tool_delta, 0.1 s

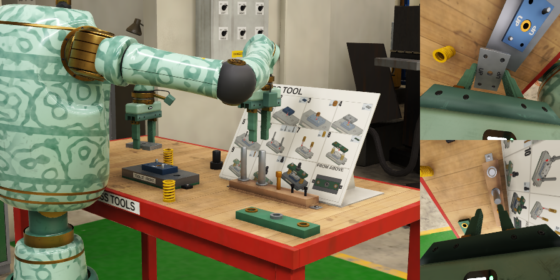R 123 282 1619, -1 100 -1, 72 2 69, 34. L -194 350 1881, -1 100 0, -56 0 -83, 56. Base. Camera 439, 0 18 98, 100 0 0

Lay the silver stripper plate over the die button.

R500500500500500500500 L557530494500500514490 B500500500
